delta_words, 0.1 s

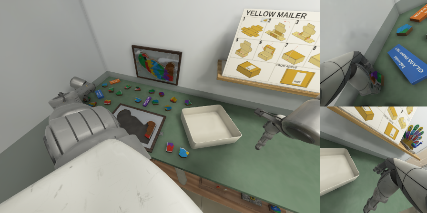R 406 415 226, 0 100 0, 77 0 64, 104, tips 9 -10 133, 25 112 135, 7 113 135, -11 113 131. L -623 670 719, -9 99 -8, 62 0 -79, 26, tips 14 -21 134, 16 -79 136, 7 -47 81, -11 -43 72. Base. Head 50 47. Camera 689, 0 73 68, 100 0 0

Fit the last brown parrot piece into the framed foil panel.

R right 0 L right 0 tipaway 0 close 8t501496500i500504500m500501500r500500500 B500500500
